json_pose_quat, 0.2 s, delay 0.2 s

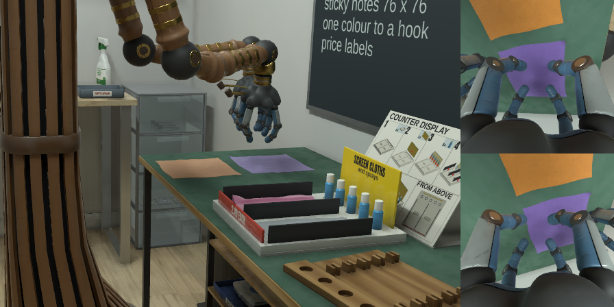R 599 69 130, 3 16 -99, 84 54 11, 65, tips 0 -42 179, 42 0 179, 0 42 179, -42 0 179. L 629 212 130, -4 -18 -98, -55 83 -12, 65, tips 0 42 179, 42 0 179, 0 -43 179, -42 0 179. Base. Camera -241 -1868 548, 35 91 -23, 94 -35 4
{"right": {"position": [0.599, 0.069, 0.130], "rotation": [0.027, -0.475, -0.876, -0.078], "gripper": 0.065, "thumb": [0.000, -0.042, 0.179], "index": [0.042, 0.000, 0.179], "middle": [0.000, 0.042, 0.179], "ring": [-0.042, 0.000, 0.179]}, "left": {"position": [0.629, 0.212, 0.130], "rotation": [0.046, 0.283, -0.955, 0.079], "gripper": 0.065, "thumb": [0.000, 0.042, 0.179], "index": [0.042, 0.000, 0.179], "middle": [0.000, -0.043, 0.179], "ring": [-0.042, 0.000, 0.179]}, "base": [0.000, 0.000, 0.000]}

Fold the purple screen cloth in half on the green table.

{"right": {"position": [0.671, 0.084, 0.117], "rotation": [0.033, -0.404, -0.911, -0.079], "gripper": 0.064}, "left": {"position": [0.677, 0.230, 0.116], "rotation": [0.036, 0.359, -0.929, 0.079], "thumb": [0.000, 0.041, 0.179]}}
